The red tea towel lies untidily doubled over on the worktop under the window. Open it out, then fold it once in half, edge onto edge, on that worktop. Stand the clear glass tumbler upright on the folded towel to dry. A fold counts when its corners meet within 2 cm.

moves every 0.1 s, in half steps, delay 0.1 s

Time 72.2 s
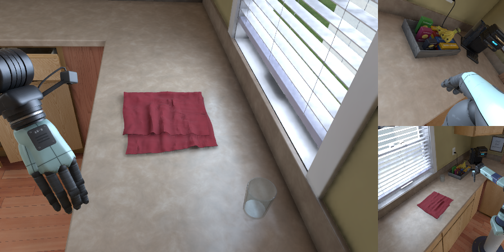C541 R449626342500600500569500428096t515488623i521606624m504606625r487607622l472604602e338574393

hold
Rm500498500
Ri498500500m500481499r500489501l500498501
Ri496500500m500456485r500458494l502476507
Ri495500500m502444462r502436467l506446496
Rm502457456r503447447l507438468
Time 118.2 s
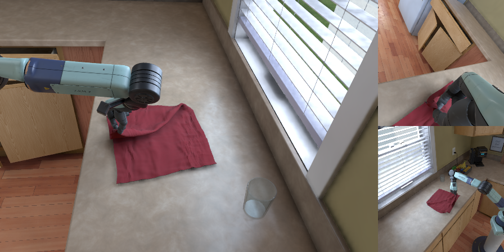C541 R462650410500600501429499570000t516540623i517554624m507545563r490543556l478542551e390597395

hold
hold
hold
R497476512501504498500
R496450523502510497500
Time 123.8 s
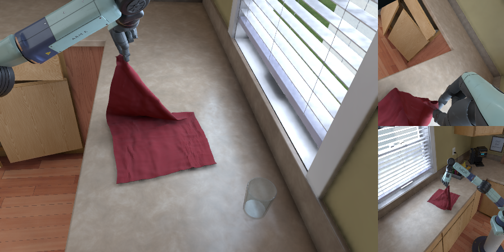C541 R466606440516599505452503588000t516540623i517554624m507545563r490543556l478542551e393598392

hold
R502496501
hold
hold
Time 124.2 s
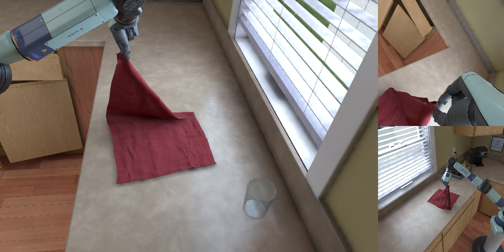C541 R466605440518598506455503589000t516540623i517554624m507545563r490543556l478542551e391597393

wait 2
R496516479499498502500
R491534456499494502500
R483556425498490503500
R480574403497486505500
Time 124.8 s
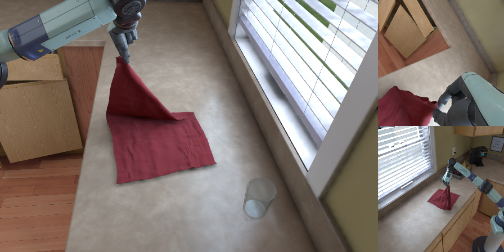C541 R465608437517598506453503588000t516540623i517554624m507545563r490543556l478542551e389596394

R483590390494482506500
R487600386494480506500
R493606388494476506500
R497608390494476506500
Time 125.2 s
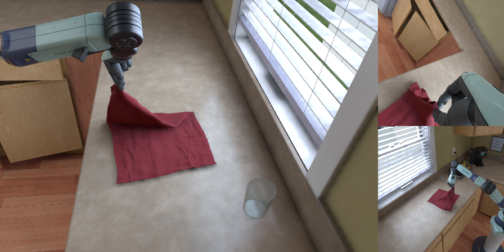C541 R463622420514599505445503584000t516540623i517554624m507545563r490543556l478542551e382591396

R503614395493474508500e525512489
R505622404493472508500e535518483
R509628413492470509500e544526484
R509632420492470509500e549536491
